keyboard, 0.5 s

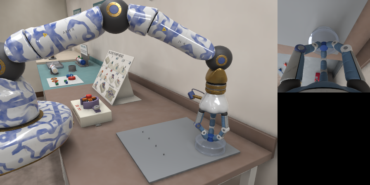R 231 352 609, 0 100 0, 99 1 12, 18, tips 0 -16 146, 15 8 146, -15 9 146. Base. Camera 411, -1 31 95, 100 2 0

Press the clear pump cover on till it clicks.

> a53 r33 w33 x15
